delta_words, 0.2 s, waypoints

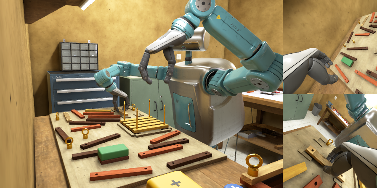R -115 300 1155, 0 100 0, 89 0 45, 18, tips 15 31 124, 21 63 125, 4 64 125. L 48 62 591, 0 100 0, 99 0 13, 36, tips 15 -21 124, 21 -72 125, 4 -72 125. Base. Camera 338, 0 18 98, 100 -1 0

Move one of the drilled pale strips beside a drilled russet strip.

R down 6 close 15t501511497i500492498m500496499 L right 0 close 1t500500500i500501500m500500500 B500500500
